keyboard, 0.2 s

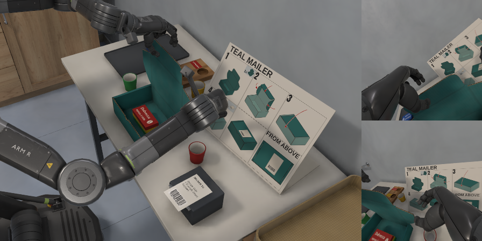R 67 741 833, -36 71 61, 86 0 51, 30, tips 15 24 124, 24 69 125, 6 69 125, -10 40 66, -21 39 60. L -40 671 1007, 32 93 19, -80 37 -47, 44, tips 15 -17 124, 24 -76 125, 7 -75 125, -10 -40 66, -21 -39 59. Base. Camera 974, 1 70 72, 100 -1 0

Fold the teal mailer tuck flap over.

R> x1 L> f15 s1 x21 thumb 0 -5 0 index 0 6 0 middle 0 6 0
